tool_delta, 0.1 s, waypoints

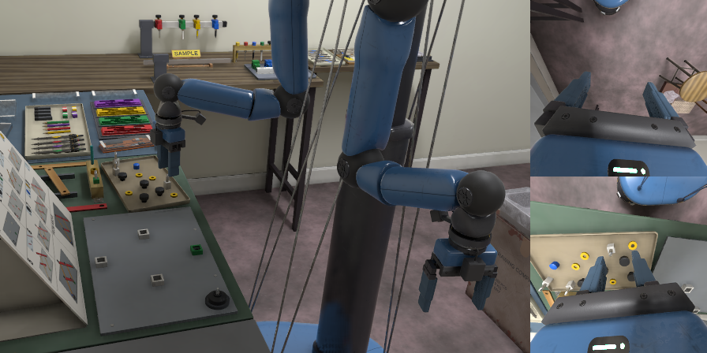R -207 728 1456, 0 100 -1, 60 -1 -80, 46. L 388 666 868, 0 100 0, 99 0 15, 94. Base. Camera 1604, 3 45 89, 100 -7 0

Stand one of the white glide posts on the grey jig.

R505485505501500501501 L500500500 B500500500
